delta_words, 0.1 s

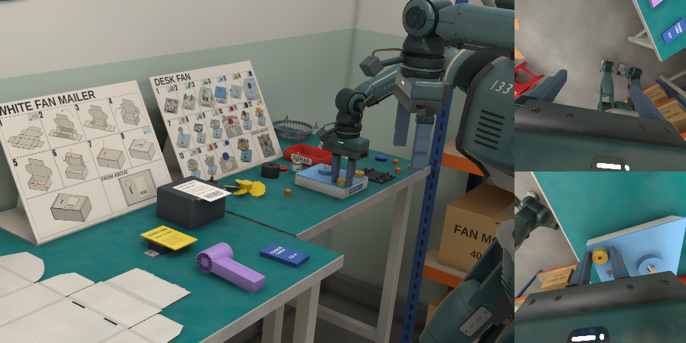R 269 633 1810, 1 100 0, -76 0 65, 31. L 267 335 1126, 0 100 0, -4 0 100, 110. Base. Camera 679, 3 33 94, 100 -8 0

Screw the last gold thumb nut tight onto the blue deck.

R ccw 7 open 6 L right 0 B500500500
